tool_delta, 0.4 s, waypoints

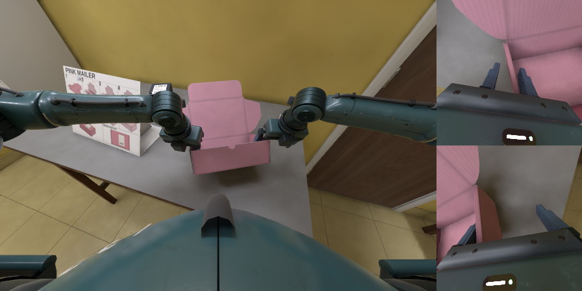R 192 380 353, -6 95 32, 100 6 -1, 108. L -96 380 330, 7 95 29, 98 0 -21, 40. Base. Head 0 48. Camera 1341, 0 74 67, 100 0 0

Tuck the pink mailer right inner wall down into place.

R486508525499507501499 L484499524501507501499 B500500500
